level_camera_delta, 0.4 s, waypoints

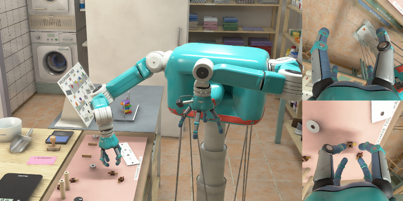R -163 825 1441, 14 99 0, 75 -10 -66, 43, tips 0 -28 123, 28 0 123, 0 28 123, -28 0 123. L 177 572 1237, 0 100 0, -94 0 35, 126, tips 0 73 123, 73 0 123, 0 -73 123, -73 0 123. Base. Camera 902, 0 35 93, 100 0 0

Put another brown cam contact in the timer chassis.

R513548501500499500499i500500500m500500500r500500501 L500500500 B500500500
